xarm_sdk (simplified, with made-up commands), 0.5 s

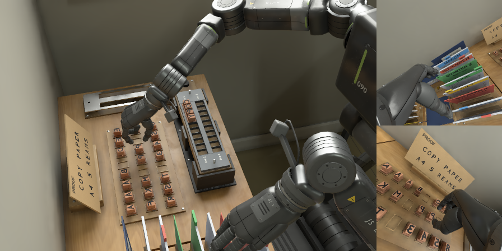R 615 -276 60, 0 0 -100, 99 -14 0, 14, tips 15 26 124, 15 68 125, 6 43 74, -10 40 66, -21 39 59. L 551 229 324, -1 0 -100, -100 0 1, 96, tips 15 12 123, 21 -106 124, 4 -106 125, -13 -107 122, -28 -104 102. Base. Camera 777 508 1015, -25 -61 -75, -93 37 1
right.set_servo_cartesian([615.1, -275.8, 59.7, 180.0, 0.0, 82.0])
right.set_gripper_position(127)
right.move_thumb(15.0, 26.0, 123.8)
right.move_index(15.5, 67.6, 125.0)
right.move_middle(6.3, 43.1, 73.6)
right.move_ring(-10.0, 40.0, 66.0)
right.move_little(-21.2, 39.4, 59.2)
left.set_servo_cartesian([551.2, 229.4, 324.4, 179.7, -0.1, -90.0])
left.set_gripper_position(850)
left.move_thumb(15.1, 12.0, 123.1)
left.move_index(21.1, -105.7, 124.2)
left.move_middle(4.0, -106.2, 125.3)
left.move_ring(-12.5, -106.9, 121.5)
left.move_little(-28.1, -104.4, 102.2)
base.move(0.0, 0.0, 0.0)

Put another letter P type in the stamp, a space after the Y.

right.set_servo_cartesian([615.8, -275.1, 41.5, 179.8, 0.1, 81.7])
right.set_gripper_position(125)
right.move_thumb(15.3, 26.4, 123.9)
right.move_index(15.4, 67.2, 124.9)
right.move_middle(6.2, 43.2, 73.8)
right.move_ring(-10.0, 40.1, 65.5)
right.move_little(-20.9, 39.4, 58.8)
left.set_servo_cartesian([551.3, 229.4, 324.4, 179.7, -0.1, -90.0])
